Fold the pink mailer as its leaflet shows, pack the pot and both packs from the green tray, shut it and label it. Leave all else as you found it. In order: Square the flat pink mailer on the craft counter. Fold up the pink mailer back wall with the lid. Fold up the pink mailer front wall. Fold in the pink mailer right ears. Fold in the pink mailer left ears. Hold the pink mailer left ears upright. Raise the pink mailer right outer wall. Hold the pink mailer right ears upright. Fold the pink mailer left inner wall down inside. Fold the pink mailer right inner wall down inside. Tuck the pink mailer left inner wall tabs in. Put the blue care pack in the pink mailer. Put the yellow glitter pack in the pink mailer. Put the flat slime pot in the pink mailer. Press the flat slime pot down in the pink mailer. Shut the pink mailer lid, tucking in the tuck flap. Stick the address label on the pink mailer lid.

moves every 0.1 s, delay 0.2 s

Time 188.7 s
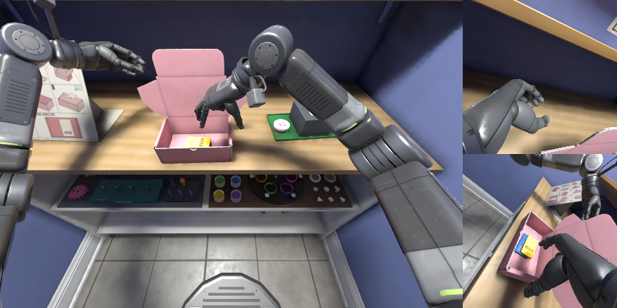C549 R495577342502599516401500515096t515491624i524602626m507602625r490540566l478539559e577566299 L425554381582554519522501403029t515475625i521431625m504431625r488430622l473429609e385573282 E500540

R553499508500513500500t500502501i500501500m500498501
R542499514499522500500t500507502i500499501m500496501r500500499l501500499
R533499520499529499500t500503500i500499500m500498500r500500501l501500500e517493492
R527499524500532499500t501500500i500501500r500500501
R525499526501532500500t500503501i500499501m500498500r500501499l500500499
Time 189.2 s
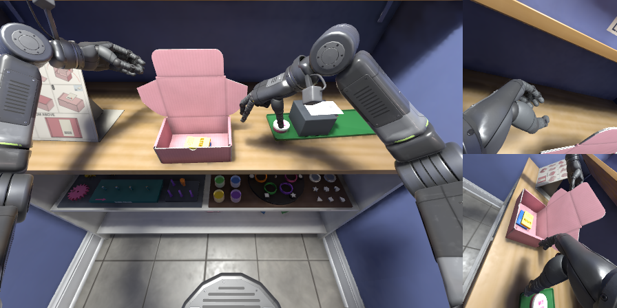C549 R520576347507599514410500544089t515496625i524601626m507599626r490540565l479539559e593566291 L425554381582554519523501403029t515475625i521431625m504431625r488430622l473429609e385573282 E500540

R525499526501532500500t500499500i500498500m499500500r500501500l500500501
R526499525500531500500t500503500m500498500r500500499l500501500
R525499525500531500500t500498499i500503499r500500501l500500501
R525500526500532500500t500501499i500503498m500497500
R525500526500532499500t500501499i500503498
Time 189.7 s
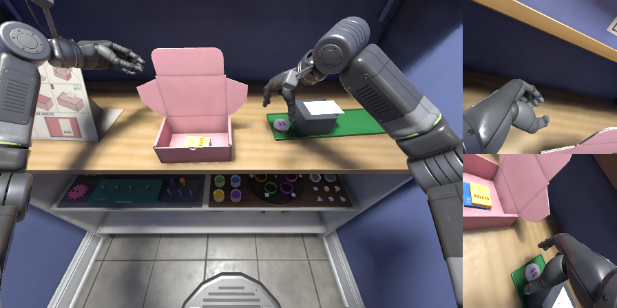C549 R533576360513599508448500586085t515497625i523596627m506598625r490540565l479539559e594563291 L425554381582554519523501403029t515475625i521431625m504431625r488430622l473429609e385572282 E500540

R520499520501525499500
hold
R503499501501503500500i501504498
Rt500502501i501508498m500499500
R500499499500500500500t500506501i500505499m500497500r500500499l500500499
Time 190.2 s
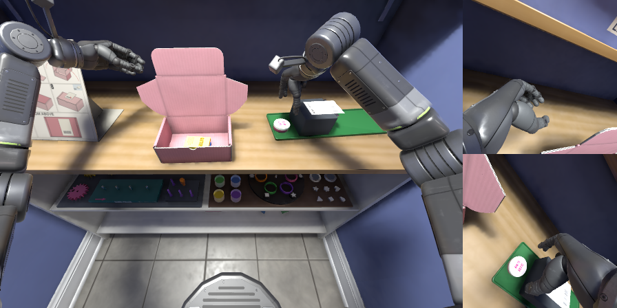C549 R541576368515599503480500598083t515498624i523595627m506596625r490540566l479539560e591561293 L425554381582554519523501403029t515475625i521431625m504431625r488430622l473429609e385572282 E500540

Rt499500500i500503498m501500500r499500500l501500500
R500502499t499499499i500499499m500499500
R500518499i500498499m500501500
R500534500t500500499i500496500m500499500
R501541500t500502500i500499500m500499500e504518494
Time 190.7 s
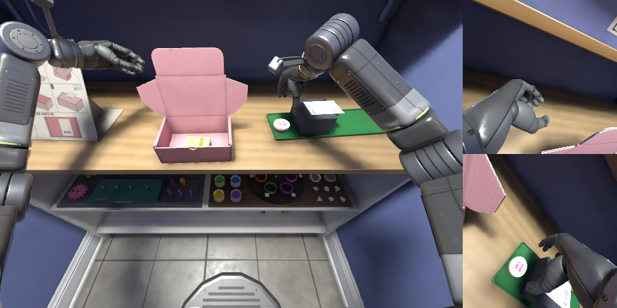C549 R541579369515599503480500598082t515499624i523599625m506594625r490540566l479539560e591562293 L425554381582554519523501403029t515475625i521431625m504431625r488430622l473429609e385572282 E500540

R501537500t500501500i500496500
R501530499
R500524498t500504500i500498500m500497500
R500513499t500505500i500495500m500495500
Rt500504501i500498500m500499500
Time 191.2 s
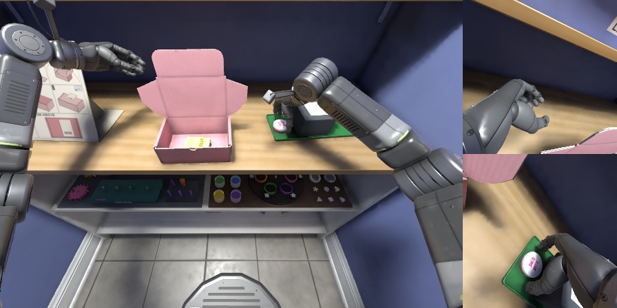C549 R541597369515599503480500598077t515501624i523594625m506593625r490540566l479539560e593571290 L425554381582554519523501403029t515475625i521431625m504431625r488430622l473429609e385573282 E500540

Rt500508501i500495501m500497500r500500498l500500498
Rt500503500i500497500m500496500r501500500l499500500
Rt500503500i500496500m500495500l500500501
Rt500502500m500495500r500500501l500500501
Ri500496500
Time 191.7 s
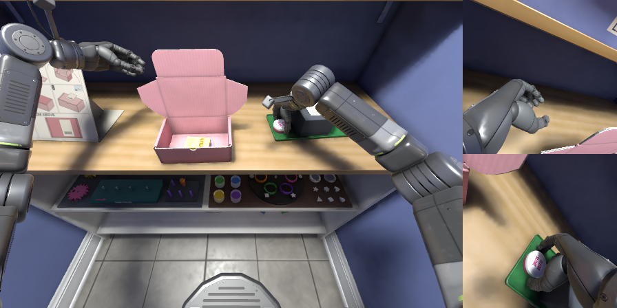C549 R541599369515599503480500598064t515508625i523588626m506587625r490540566l478539560e593572290 L425554381582554519522501403029t515475625i521431625m504431625r488430622l473429609e385573282 E500540

Rt500502500i500499500m500499500
Rt500507499i500497500m500497499r500500498l501501498
Rt500503500i500497500m500497500r500500501l501500500
Rt500504500i500496500m500495500r500500501
Rt500499500i500496500r500500501
Ri501500500m500499500
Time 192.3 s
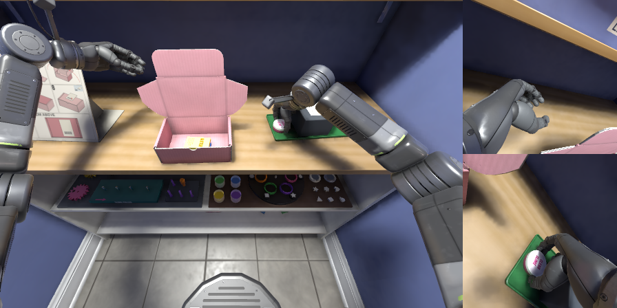C549 R541599369515599503480500598054t515513624i523583626m506582625r490540566l479539559e593572290 L425554381582554519523501403029t515475625i521431625m504431625r488430622l473429609e385573282 E500540

Rt500505500i500499500m500499500r500500499l500500499
Rt501512499i500496499m500497499r500500497l500500498
Rt501515499i499494500m500495499l501500497
Rt501512499m500494499r500500497
Rt500513498i500492499m500492498r500500497l501500497
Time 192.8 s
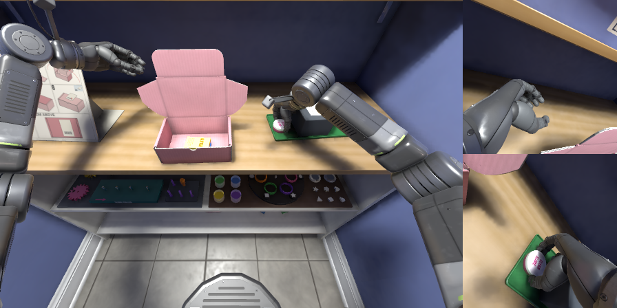C549 R541599369515599503480500598051t515515625i524582626m506581625r490540564l479539557e593572290 L425554381582554519523501403029t515475625i521431625m504431625r488430622l473429609e385573282 E500540

Ri500492499m500492499r500500497
R501498499m500493499r500500497l500500498
R501491499i499494500r500500497l500500498
R501482499
R500470499r500501497l500501498
R500460499
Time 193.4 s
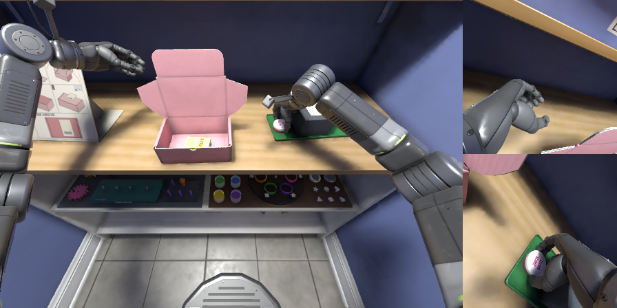C549 R541597369515599503480500598051t515515624i524581625m506580625r490540559l479539554e592570290 L425554381582554519523501403029t515475625i521431625m504431625r488430622l473429609e385573282 E500540

R500454499
R501456499t501513498r499501499l500501499
R501472499
R501488499
Rr500502499l500501499
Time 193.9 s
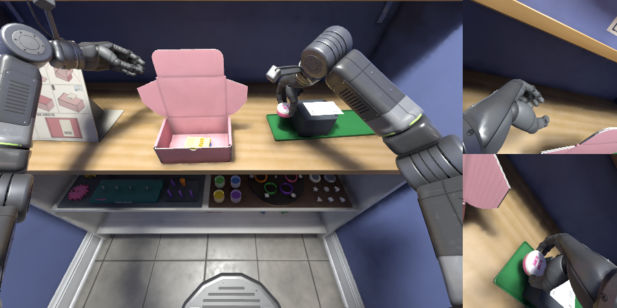C549 R541577369515599503480500598051t515515624i524581626m506580625r490541557l478540552e590561294 L425554381582554519522501403029t515475625i521431625m504431625r488430622l473429609e385573282 E500540

R501499499
hold
R495499493500493500500e504499498
R486499482500481500500
R478499474500471500500
R475499471500467500500
